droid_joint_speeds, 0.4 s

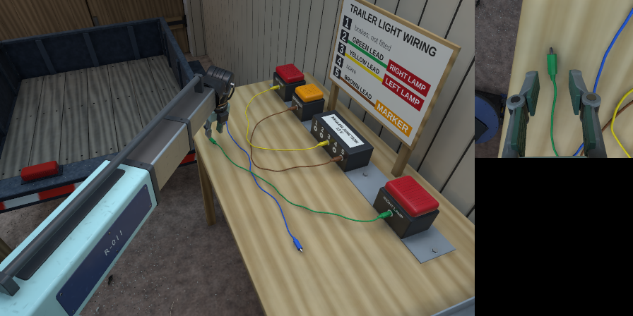R joints 6 87 144 144 12 -78 -57, 830 -41 908, 17 19 -97, 75 -66 0, 34. Torso joints 683. Base. Camera 2 -325 1592, 71 18 -68, 22 -98 -3

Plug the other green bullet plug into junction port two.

[-0.01, 0.00, 0.002, 0.002, 0.00, 0.00, 0.00, 0.65, 0.000, 0.000, 0.000, 0.000]
